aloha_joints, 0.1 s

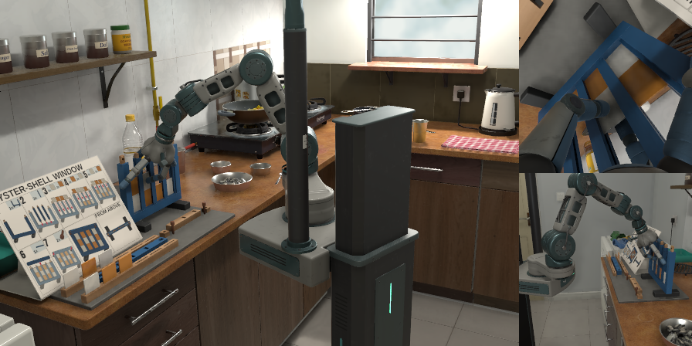R joints 36 -82 19 105 15 28 16, 591 204 979, 47 17 -87, 82 29 50, 18, tips 0 -5 155, 126 0 136, 0 31 157, -127 0 135. Torso joints 587. Base. Camera -1015 1099 1548, 73 -62 -30, -66 -75 -4
[0.620, -1.424, 0.330, 1.836, 0.256, 0.486, 0.287, 0.11, 0.000, -0.005, 0.155, 0.126, 0.000, 0.136, 0.000, 0.031, 0.157, -0.127, 0.000, 0.135, 0.587, 0.000, 0.000, 0.000]

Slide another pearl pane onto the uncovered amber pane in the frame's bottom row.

[0.620, -1.425, 0.330, 1.836, 0.256, 0.485, 0.287, 0.09, 0.000, 0.000, 0.152, 0.126, 0.000, 0.136, 0.000, 0.033, 0.157, -0.127, 0.000, 0.135, 0.587, 0.000, 0.000, 0.000]
